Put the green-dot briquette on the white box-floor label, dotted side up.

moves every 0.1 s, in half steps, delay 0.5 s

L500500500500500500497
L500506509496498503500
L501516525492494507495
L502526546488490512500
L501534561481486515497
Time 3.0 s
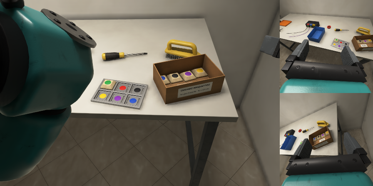C543 R588570367483531594596527508094 L458551329477528593596524517094

L501542570476484517500
L501546574473482518497
L502548577471482517500
L503548575469482513500
L503548575468482511500
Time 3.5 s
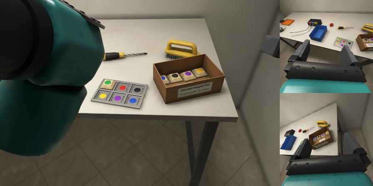C543 R588570367484531594596527508094 L459555337470533590593532520085

L502548572467484508495
L504550573466484505500
L505550572465486503497
L505552572465488498500
L505554572465490494497
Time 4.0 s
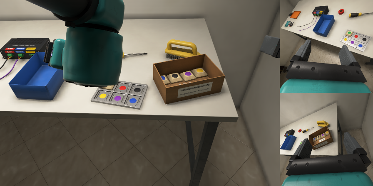C543 R588571367484531594596527508094 L459568357450549572583551523082

L506556570465492489500
L508556569467496486497
L508556569467498481500
L507556566470502479497
L508560564472504475500
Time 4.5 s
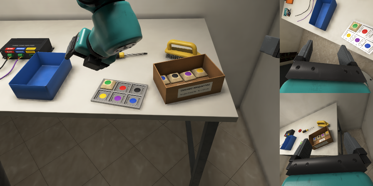C543 R588571367484531594596527508094 L460582377441567545579559516071

L510560561476508472500
L509558558478510471500
L509560554482512469500
L508560546487514469500
L507560539488514470497
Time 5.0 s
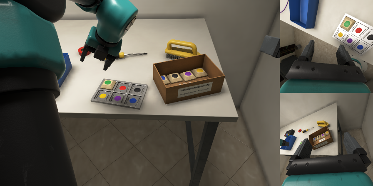C543 R588570367484531594596527508094 L462597395453586520588548500065

L507556530489514472500
L505548521492512476500
L504538511495510479500
L502528505496508485500
L501516503497504492500
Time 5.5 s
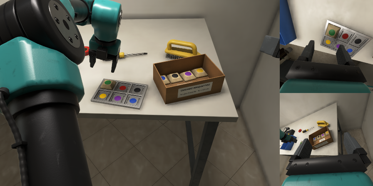C543 R588570367483531594596527508094 L465613410480598506597521484065

hold
hold
L500502500
L499520497
L496538496
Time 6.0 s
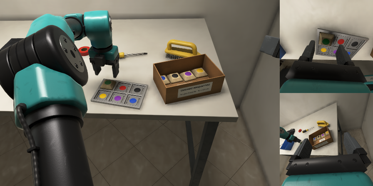C543 R588570367483531594596527508094 L466624414500600500596500474062

L496544498
L498542499502500501500
L500534500
L498524499
L500514500
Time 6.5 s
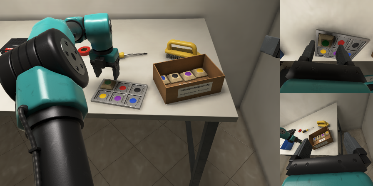C543 R588570367483531594596527508094 L467627414500600500596500474062

L500510500
hold
L500506500500500500476
hold
hold
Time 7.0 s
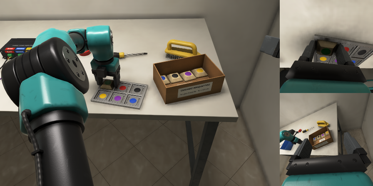C543 R588570367483531594596527508094 L466636413500600500597500474062

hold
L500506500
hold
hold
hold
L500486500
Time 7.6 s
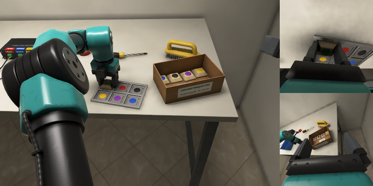C543 R588570367483531594596527508094 L466636413500600500597500474049

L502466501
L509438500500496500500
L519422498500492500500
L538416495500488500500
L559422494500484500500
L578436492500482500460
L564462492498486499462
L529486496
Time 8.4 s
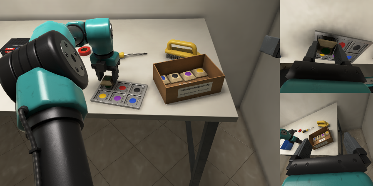C543 R588570367483531594596527508094 L467627413500600500597500476050

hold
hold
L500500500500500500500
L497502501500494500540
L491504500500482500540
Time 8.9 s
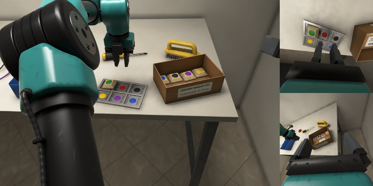C543 R588570367483531594596527508094 L482611412500600500599500489021

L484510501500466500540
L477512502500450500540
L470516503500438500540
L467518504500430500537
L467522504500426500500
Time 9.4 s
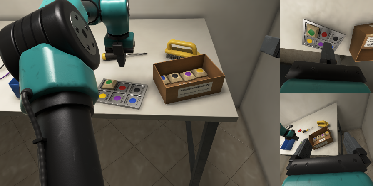C543 R588570367483531594596527508094 L482611412500600500600500492003

L467522504500426500500
L468522502500428500500
L472524502502430501500
L474524503502434501500
L479524501500442500500
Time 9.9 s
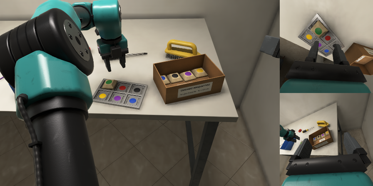C543 R588570367483531594596527508094 L475615412500600500589500545048

L487520500500454500500
L493514501500468500500
L497510501500480500500
L500506500
L500502500500498500500
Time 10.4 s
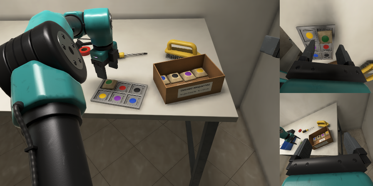C543 R588570367483531594596527508094 L467622413500600500543500590063

hold
hold
L499518497498502495500
L497536496497502492500
L497542496498502495500
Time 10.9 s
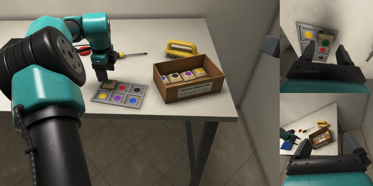C543 R588570367483531594596527508094 L466625413500600500523500597063

L499536497499500497500
L501530498499500497500
L500522500
L499514502
L499508502
L500504500
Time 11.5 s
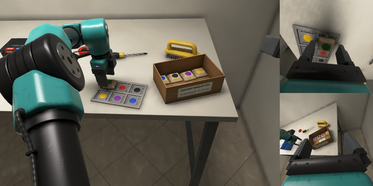C543 R588570367483531594596527508094 L465631413504600498524501597063

hold
L500502500500500500475
hold
hold
hold
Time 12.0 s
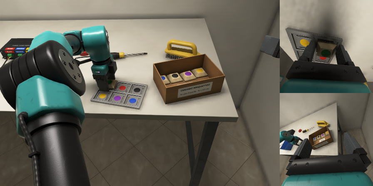C543 R588570367483531594596527508094 L465636413505600498524501597062

hold
hold
hold
hold
L501484498
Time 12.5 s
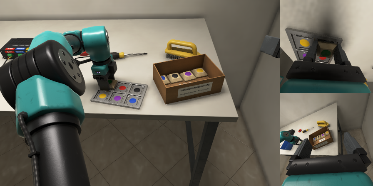C543 R588570367483531594596527508094 L465636413505600499524500597049

L503464499498502499500
L509436500500510500500
L519422498501518503500
L542416496503528504500
L563424495502534501500
L580438495502536501500
L593456493503538504500
L600472492503538504500
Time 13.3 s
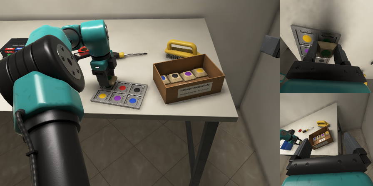C543 R588571367483531594596527508094 L466629412505600498527501596049

L603484491502538501500
L606492490502538501500
L605498492504538502500
L605502492504538502500
L606504490503538504500
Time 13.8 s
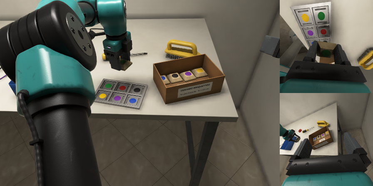C543 R588571367483531594596527508094 L484611411502600500555499583049

L606504490503536504500
L600504492502534501500
L589502493502532501500
L575502493502528501500
L558502495502520501500
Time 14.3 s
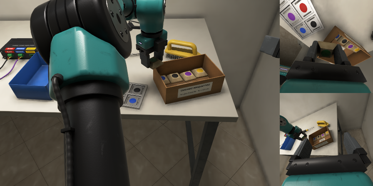C543 R588570367483531594596527508094 L512609408500600502581499559049

L539502497502514501500
L521500497
L507500499
hold
hold
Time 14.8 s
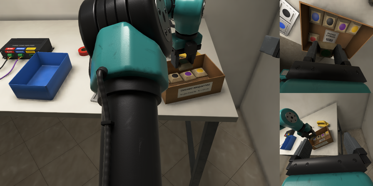C543 R588570367483531594596527508094 L538610406499600504595500530049

L498522499
L498546499
L498566499
L500572500503500499500
L500570500
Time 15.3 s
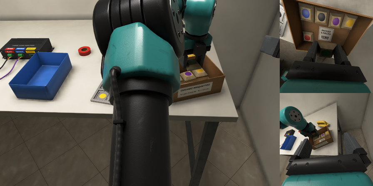C543 R588570367483531594596527508094 L543610406499600505597500524049

L500562500
L500548500
L500540500
L500528500
L500518500
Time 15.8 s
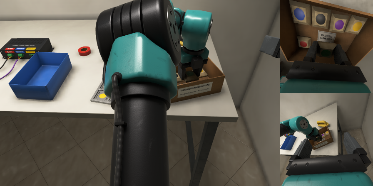C543 R588570367483531594596527508094 L543625405499600506597500525049

L500510500
hold
hold
L500502500500500500514
hold
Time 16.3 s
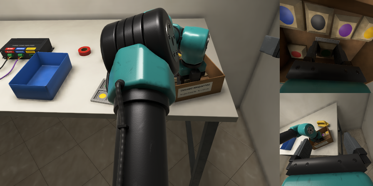C543 R588571367483531594596527508094 L543636405499600506597499525049

hold
hold
L500486500
L502462501
L502436501
L500418500
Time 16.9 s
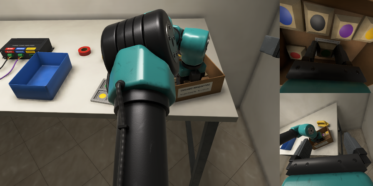C543 R588570367483531594596527508094 L543637405499600506597500525059

L499410502504500500500
L501420503513500497500
L500432500523500494500
L498444495530500493500
L497450487533500492500
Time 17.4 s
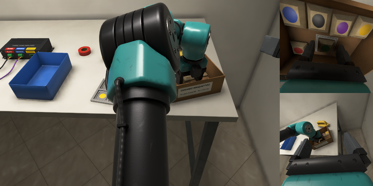C543 R588571367483531594596527508094 L543629405499600506597500525063

L496456480533500492500
L493460474535500493500
L493468470533500492500
L493476470529502492500
L495484475522502495500
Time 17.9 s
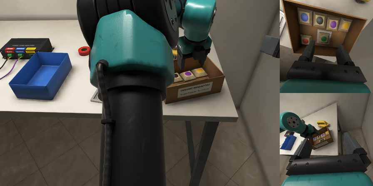C543 R588570367483531594596527508094 L543609405502597522597492524063

L497490483513500497500
L499496493505500498500
hold
hold
hold
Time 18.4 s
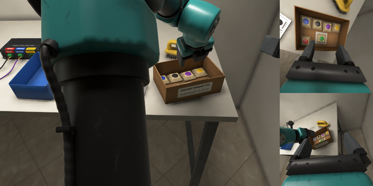C543 R588570367483531594596527508094 L541599399509586551596478519063

hold
hold
hold
hold
hold
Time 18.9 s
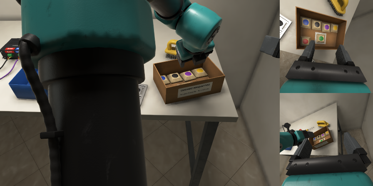C543 R588570367483531594596527508094 L541598396511582556595476517063

hold
hold
hold
hold
hold
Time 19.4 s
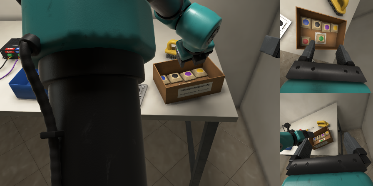C543 R588570367483531594596527508094 L541598396511582556595476517063

done
